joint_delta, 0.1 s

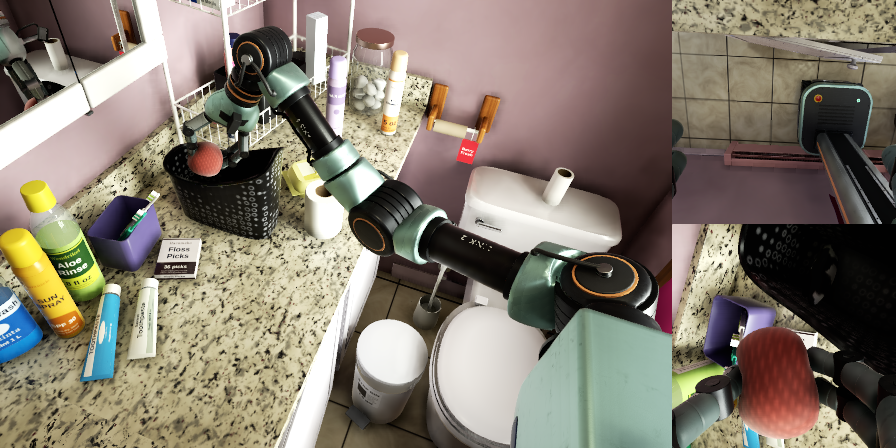R joints 67 24 64 -156 107 -38, 706 -411 242, 46 9 -88, -75 -49 -44, 37, tips 0 -32 146, 12 21 147, -12 24 147. L joints 20 146 126 -32 79 -71, 314 326 334, 0 0 -100, 0 -100 0, 126, tips 0 75 145, 12 -74 147, -12 -74 147. Torso joints 664. Camera 282 161 757, 20 -68 -71, -94 -35 7

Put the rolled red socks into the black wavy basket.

R551516372478462523485t500504499i500497500m500497499 L500500500500501500500
